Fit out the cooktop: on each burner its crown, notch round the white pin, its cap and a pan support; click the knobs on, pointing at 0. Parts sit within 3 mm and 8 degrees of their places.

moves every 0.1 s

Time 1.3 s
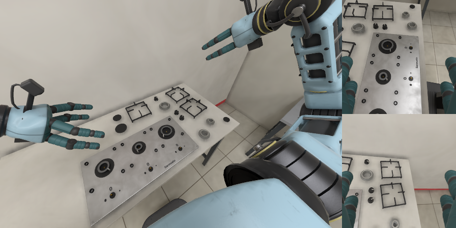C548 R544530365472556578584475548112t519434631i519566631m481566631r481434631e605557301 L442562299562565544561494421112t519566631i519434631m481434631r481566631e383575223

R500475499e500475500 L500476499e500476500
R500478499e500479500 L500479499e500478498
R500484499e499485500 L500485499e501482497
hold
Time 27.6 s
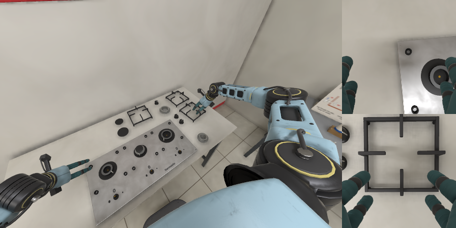C548 R551642398477594525575501566071t519456631i519544631m481544631r481456631e589560318 L390632287476587544587500548112t519566631i519434631m481434631r481566631e385580189

hold
hold
R500509500t500505500i500495500m500495500r500505500
R501518501t500511500i500489500m500489500r500511500
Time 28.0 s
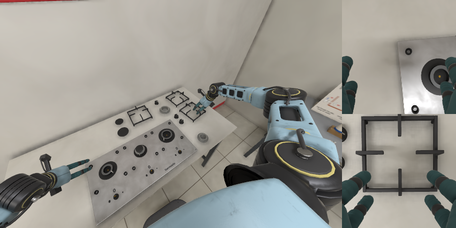C548 R551644398477594526575500566067t519459631i519542631m481542631r481458631e589561318 L390632288476587544587500549112t519566631i519434631m481434631r481566631e385580189

R501526501t500511500i500489500m500489500r500511500
R501527500t500512500i500489500m500489500r500511500
R500524499t500512500i500488500m500488500r500512500
R501518498t500512500i500488500m500488500r500512500
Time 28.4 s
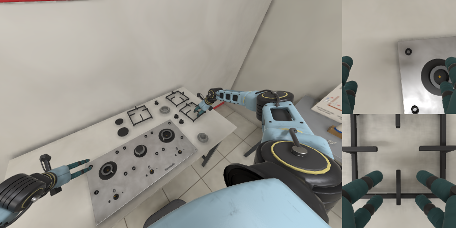C548 R552653399477594525575500566038t519474632i519528632m481529632r481471632e585565320 L390632287476587544587500549112t519566631i519434631m481434631r481566631e385580189

R500510498t500506500i500494500m500493500r500507500
R500504499t500504500i500494500m500494500r500506500
R500501499t500504499i500495499m500495499r500505499
Rt500507498i500490497m500490497r500510497
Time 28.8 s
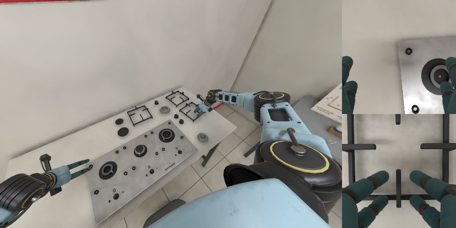C547 R552654399477594526575500566023t519481631i519520631m481521631r481478631e584566320 L390632288476587544587500549112t519566631i519434631m481434631r481566631e385580189

Rt500500499i500499500m500498500r500503500
Rt500504500i500496500m500496500r500504500
R499500498m500498501r500503501
Rt500503501i500496501m500497501
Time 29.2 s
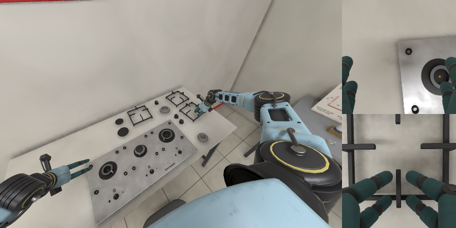C547 R552655399477594526575500566015t519485631i519516631m481517631r481483631e584566320 L390632288476587544587500549112t519566631i519434631m481434631r481566631e385580189

R499500499t500504500i500496500m500496500r500504500
R500501500t500504500i500496500m500496500r500504500
Rt500505500i500495500m500495500r500504500
Rt500504500i500495500m500496500r500504500
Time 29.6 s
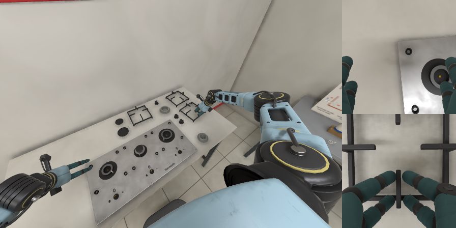C547 R552655399477594526575500566006t519489631i519511631m481513631r481487631e584566320 L390632288476587544587500549112t519566631i519434631m481434631r481566631e385580189

Rt500502500i500495500m500496500r500504500
Rt500499500i500495500m500495500r500504500
Ri500500499r500504500
Ri500500499m500496500r500499500
R500501499t500506498i500490496m500492497r500508497
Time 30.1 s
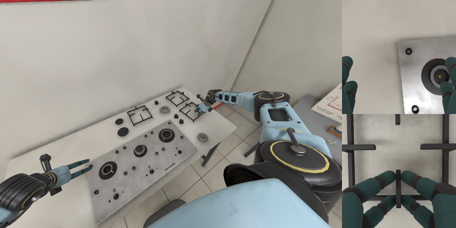C547 R552654399478594526575500566005t519489631i519510631m481509631r481489631e584566320 L390632288476587544587500549112t519566631i519434631m481434631r481566631e385580189

Rt500517492i500474486m500477487r500524487
Rt500526484i500463473m500465474r500537474
R500499499t500528482i500461469m500463470r500539470
R500490499t500526483i500461468e502492501
R498481497m500463470
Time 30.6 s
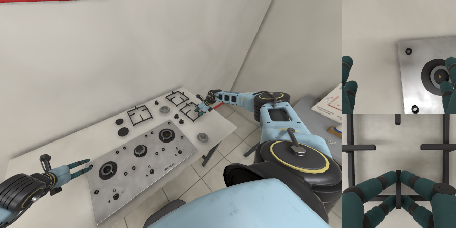C548 R552654399478594525575500566000t519492630i519507630m481507630r481492630e584566320 L390632288476587544587500548112t519566631i519434631m481434631r481566631e385580189

R486473486t500524486i500464473m500466475r500534475
R472471472500501500500t500526483i500461468m500463470r500537470
R456474457
R446478448500502500500
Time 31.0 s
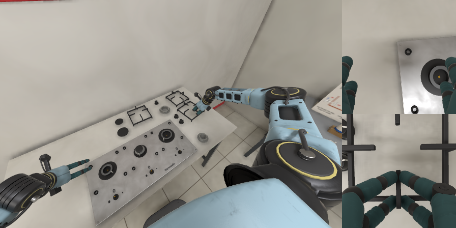C548 R544646391478594525575500566000t519492630i519507630m481507630r481492630e589559317 L390632287476587544587500549112t519566631i519434631m481434631r481566631e385579189

R440483444501502501500r500537471
R438487442501502501500
R438490441500502501500
R438491441500502501500
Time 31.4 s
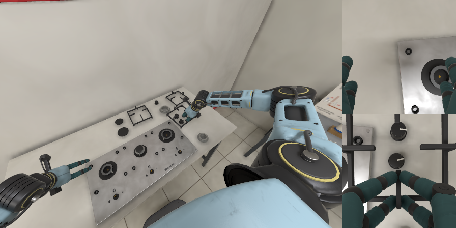C548 R524642373479594527577499564000t518492630i519507630m481507630r481492630e591558316 L390632287476587544587500549112t519566631i519434631m481434631r481566631e385580189

R438493441500502501500e478505515
R438494441500502501500e473505518
R438496441500502501500e464508521
R438497441500502501500e457513521
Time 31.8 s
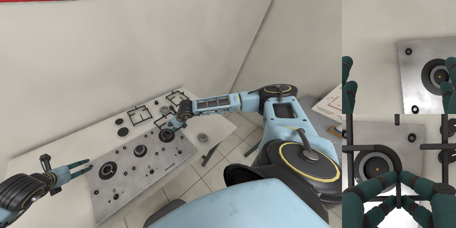C548 R503640353480594527579499562000t518492630i519507630m481507630r481492630e583560322 L390632287476587544587500549112t519566631i519434631m481434631r481566631e385580189

R438499441500502501500e449514521
R439500441500502502500
R439502441
R440504442501502502500
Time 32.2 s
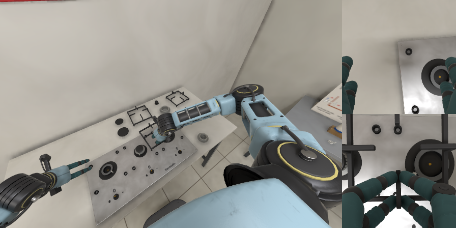C548 R481641333480594527580500560000t518492630i519507630m481507630r481492630e564565329 L390632287476587544587500549112t519566631i519434631m481434631r481566631e385580189

R444508445501502501500
R450511451
R464515465500501501500
R479517479
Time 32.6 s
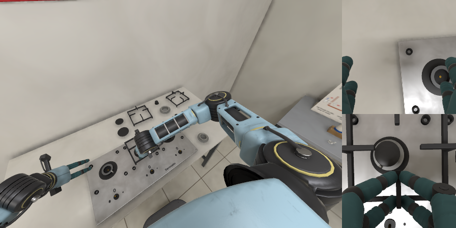C548 R464645317481594528582499558000t518492630i519507630m481507630r481492630e543573328 L391632287476587544587500549112t519566631i519434631m481434631r481566631e386580189

R493514491
hold
hold
hold
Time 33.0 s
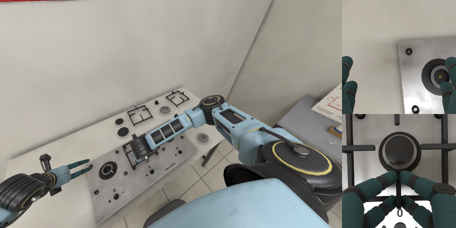C548 R461648315481594528582500558000t518492630i519507630m481507630r481492630e540576327 L391632287476587544587500549112t519566631i519434631m481434631r481566631e385579189

hold
hold
hold
R502498500
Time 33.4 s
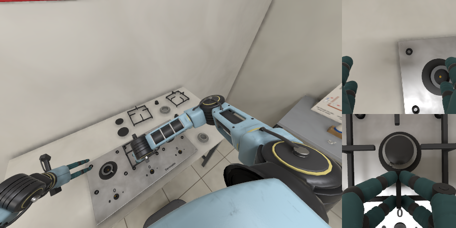C548 R461648315481594527582500558000t518492630i519507630m481507630r481492630e540576327 L391632287476587544587500549112t519566631i519434631m481434631r481566631e386579189

R503498501
hold
hold
R502499499501500500500
hold
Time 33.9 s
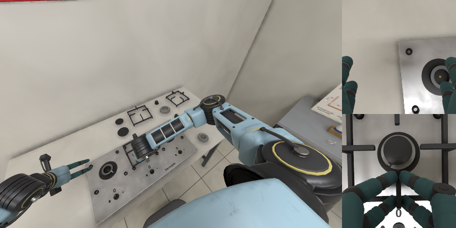C548 R462648315481594528582500558000t518492630i519507630m481507630r481492630e541575327 L390632287476587544587500549112t519566631i519434631m481434631r481566631e385579189

Rt500526484i500461467
R501499500501501501500
R501500500502502501500
R501502500
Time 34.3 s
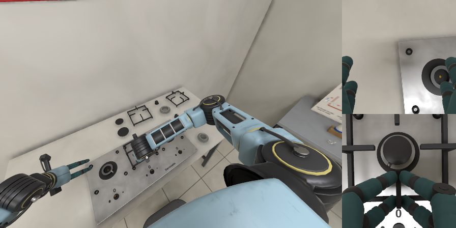C548 R462649315481594528582500557000t518492630i519507630m481507630r481492630e540576327 L391632287476587544587500549112t519566631i519434631m481434631r481566631e385579189

R502503500502501500500
R502504500
R501505499
R501505499
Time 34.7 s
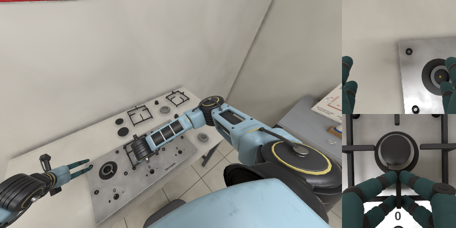C548 R462651315482594530583498556000t518492630i519507630m481507630r481492630e540577327 L391632287476587544587500549112t519566631i519434631m481434631r481566631e385579189

R501505499
R501504499
hold
hold
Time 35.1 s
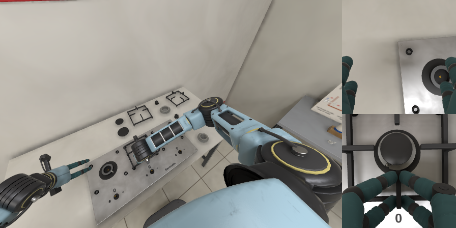C548 R462652315481594530583499556000t518492630i519507630m481507630r481492630e540577326 L390632288476587544587500549112t519566631i519434631m481434631r481566631e385579189

Rt500522487i500464473m500467476r500533477
R502500500500500500500t500510495i500483491m500485492r500515492
Rt500499500i500501500m500501500r500499500
Rt500497500i500503500m500503500r500497500
Rt500496500i500505500m500505500r500496500
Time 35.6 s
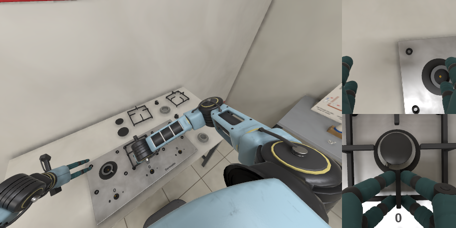C547 R462652315482594530583498556005t518489630i519510631m481510630r481489630e540577326 L390632288476587544587500549112t519566631i519434631m481434631r481566631e385580189

R501498500t500486500i500516500m500516500r500485500
R501489500t500473500i500527500m500531499r500470500e499492503
R502478500t500474500i500528500m500534499r500462498
R507467502500498500500t500483500m500520500r500479500
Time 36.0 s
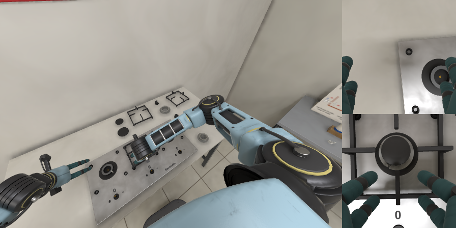C548 R462649315481594530583499556050t518466631i519531631m481534631r481465631e540575327 L390632288476587544587500549112t519566631i519434631m481434631r481566631e385580189

R516463505501496500500m500507500r500493500
R537469514501490501500i500504500m500500501r500502501
R557479522501484501500
R573489528501479501500
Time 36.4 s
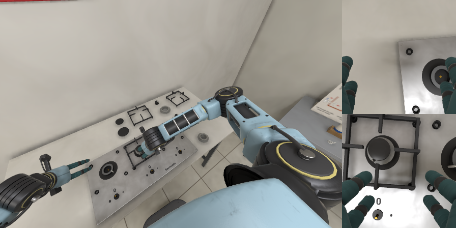C547 R475638321476593528575499566066t518459631i519541631m481541631r481458631e554568330 L391632288476587544587500548112t519566631i519434631m481434631r481566631e386580189

R580495530501477501500
R582498531501477501500
R582500531501477501500
R582502531501477501500
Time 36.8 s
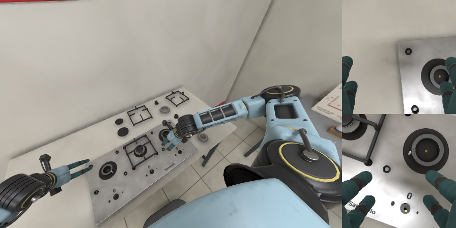C548 R501638331468592521554499584066t518459631i519541631m481541631r481459631e586560320 L390632288476587544587500548112t519566631i519434631m481434631r481566631e385579189

R581504531500476501500
R581506532500476502500
R580508532500477502500
R576509530501478502500
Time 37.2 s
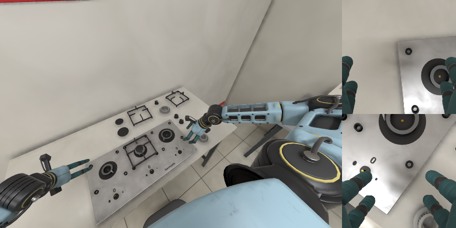C547 R529640342461591511529500596066t518459631i519541631m481541631r481459631e606554301 L390632288476587544587500548112t519566631i519434631m481434631r481566631e385580189

R569510527501480502500
R554508521501483502500
R539506515500488501500
R521502508500493500500
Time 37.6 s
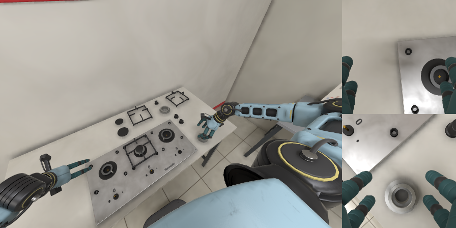C548 R547643349458590504511500599066t518459631i519541631m481541631r481459631e609552295 L390632288476587544587500548112t519566631i519434631m481434631r481566631e385580189

hold
hold
hold
R500500498
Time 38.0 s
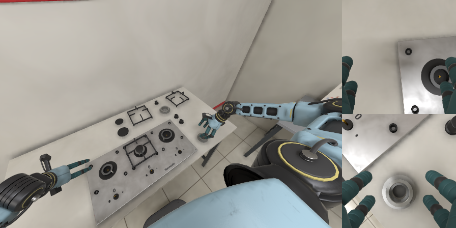C547 R548643350458591504509500600066t518459631i519541631m481541631r481459631e609552295 L390632288476587544587500549112t519566631i519434631m481434631r481566631e385580189

R500502499
R500510499
R500520499501499500500
R500528499
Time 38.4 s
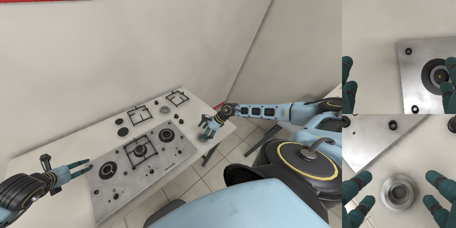C547 R548646350458591504509500600066t518459631i519541631m481541631r481459631e608553296 L390632288476587544587500549112t519566631i519434631m481434631r481566631e385580189

R500530499
R500526499
R500521498
R500512498
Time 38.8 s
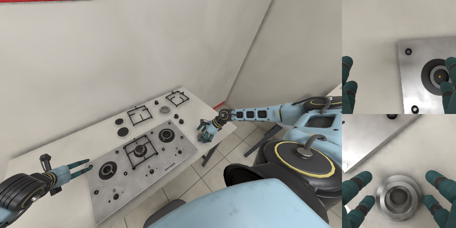C548 R548656349458591504508500600066t518459631i519541631m481541631r481459631e606555301 L390632288476587544587500549112t519566631i519434631m481434631r481566631e385580189

hold
R500501499
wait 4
R499499499
R498499498
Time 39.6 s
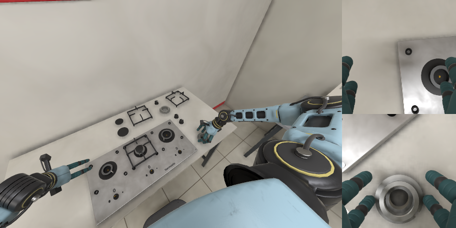C548 R548657349458591504508499600066t518459631i519541631m481541631r481459631e605556302 L390632288476587544587500549112t519566631i519434631m481434631r481566631e385580189

hold
hold
R500499499
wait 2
R501499499t500512500i500488500m500488500r500512500
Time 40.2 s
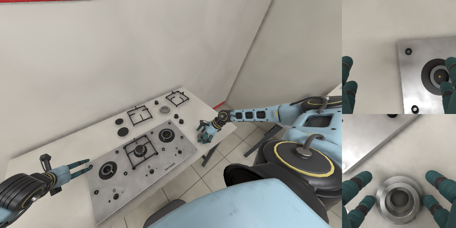C548 R547657349458591504508499600066t518459631i519541631m481541631r481459631e605556302 L390632288476587544587500549112t519566631i519434631m481434631r481566631e385580189

hold
R501499499t500512500i500488500m500488500r500512500
Rt500512500i500488500m500500499r500508500
Rt500511500i500488500r500499500
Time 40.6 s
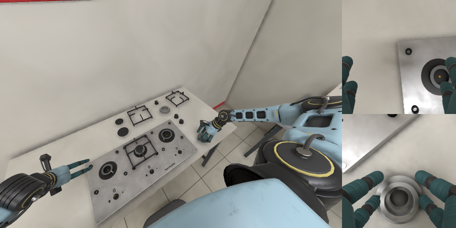C548 R548657349458591504508499600034t518476631i519526631m481535631r481468631e605556302 L390632288476587544587500549112t519566631i519434631m481434631r481566631e385580189

Rt500500499i500497499m500493499r500505499
Rt500500499i500495498m500486498r500510498
Rt500502498i500492496m500481497r500516496
hold
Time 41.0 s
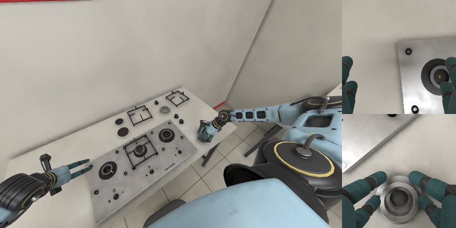C548 R548657349458591504508499600023t518479630i519518629m481533631r481468631e605556302 L390632288476587544587500549112t519566631i519434631m481434631r481566631e385580189

hold
Rr500516497
R500498499
R500490499
R498481499500501500500
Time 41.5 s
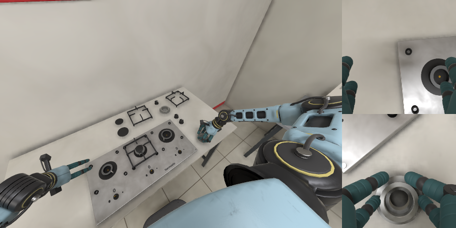C548 R548656349458591504508499600018t518480629i519514627m481533631r481468631e605555301 L390632288476587544587500549112t519566631i519434631m481434631r481566631e385580189

R485473495500507500500
R469471490500514500500
R449473484500522500500
R436476479500527500500i500500501
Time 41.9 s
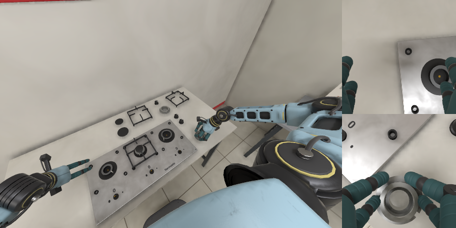C547 R539647347459591509522500598018t518480629i519514627m481533631r481468631e607554299 L390632288476587544587500549112t519566631i519434631m481434631r481566631e385580189

R428480475500530500500
R426482472500531501500
R426484469501532501500
R427485467501532501500e449520549
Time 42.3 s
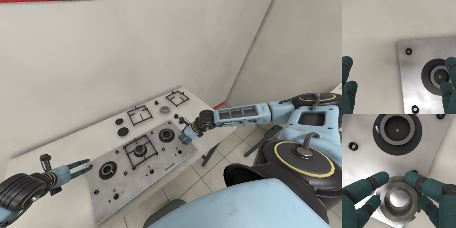C548 R515641338466591522554500584018t518480629i519514628m481532631r481468631e600557308 L390632288476587544587500549112t519566631i519434631m481434631r481566631e385580189

R428487464501532501500e434525551
R429488462501532501500e420528548
R430490458501532501500e408533539
R431491456501532501500e399534527
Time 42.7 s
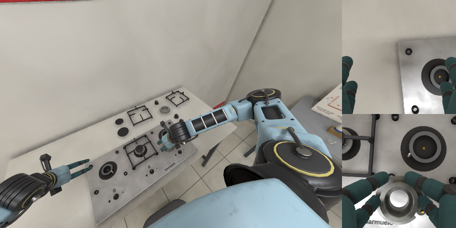C548 R490638326476591534581499559018t518480629i519514628m481532631r481468631e575567325 L390632288476587544587500549112t519566631i519434631m481434631r481566631e385580189

R433494453500533501500e394535511
R435495451500533501500e394533495
R441496451500532500500e400523484
R448497454500529500500e409507479
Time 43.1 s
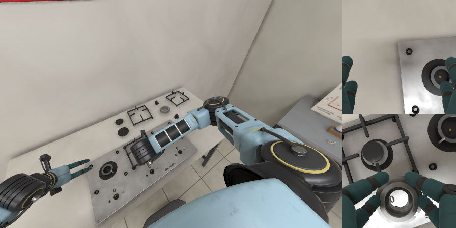C548 R469636311491591541597499523018t518480629i519514628m481532631r481468631e540578326 L390632288476587544587500549112t519566631i519434631m481434631r481566631e386580189

R460497463500523500500e429495481
R472498473500517501500e449489485
R485499485500510501500
hold
